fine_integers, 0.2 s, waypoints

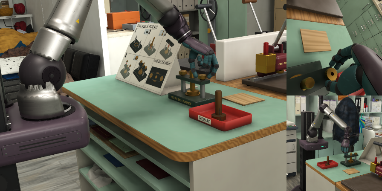R 613 118 111, -2 0 -100, 77 -64 -1, 32, tips 15 23 125, 24 70 126, 7 70 126, -10 40 63, -22 40 55. Camera -53 -908 382, 38 89 -27, 91 -41 -7
61338,11821,11123,-28364,-13357,251,3212,1463,2296,12456,2357,6976,12551,655,7038,12572,-960,4036,6270,-2171,4035,5530

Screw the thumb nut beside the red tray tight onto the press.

61148,11922,11081,-23107,-21249,136,3198,1459,2273,12457,2357,6982,12549,654,7045,12569,-959,4030,6454,-2068,3873,5857
